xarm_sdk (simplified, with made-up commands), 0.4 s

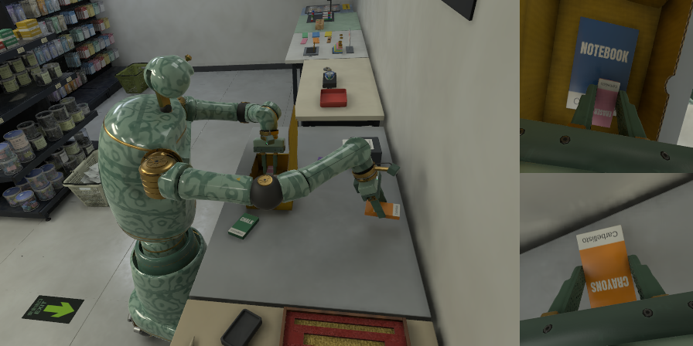R 760 -321 73, 38 -19 -90, -45 -89 0, 58. L 463 -14 59, -9 -30 -95, -95 32 -1, 27. Base. Camera 340 -1094 805, 6 82 -57, 99 -14 -9
right.set_servo_cartesian([760.2, -321.0, 73.2, -179.7, -25.3, -27.0])
right.set_gripper_position(445)
left.set_servo_cartesian([463.4, -14.1, 58.9, -179.5, -18.6, -108.8])
left.set_gripper_position(205)
base.move(0.0, 0.0, 0.0)

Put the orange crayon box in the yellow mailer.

right.set_servo_cartesian([674.7, -343.1, 96.3, -179.7, -25.0, -26.1])
right.set_gripper_position(425)
left.set_servo_cartesian([462.9, -15.6, 30.8, -179.5, -18.6, -108.3])
left.set_gripper_position(188)
